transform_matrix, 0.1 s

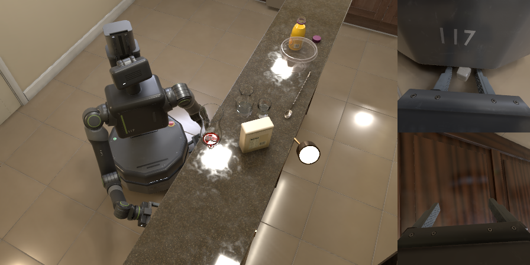R 612 -26 433, 27 84 -47, -95 31 0, 105. L -14 257 14, 0 -92 -39, -100 0 0, 49. Camera 1311 -35 2038, -57 17 -80, 31 95 -2
right matrix: -0.143 -0.952 0.273 0.612 -0.449 0.308 0.839 -0.026 -0.882 -0.003 -0.471 0.433; gripper: 0.105
left matrix: 0.001 -1.000 -0.002 -0.014 -0.389 0.002 -0.921 0.257 0.921 0.002 -0.389 0.014; gripper: 0.049

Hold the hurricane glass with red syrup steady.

right matrix: -0.142 -0.952 0.273 0.612 -0.449 0.308 0.839 -0.026 -0.882 -0.003 -0.471 0.433
left matrix: 0.006 -1.000 0.005 -0.013 -0.389 -0.007 -0.921 0.254 0.921 0.003 -0.389 0.014
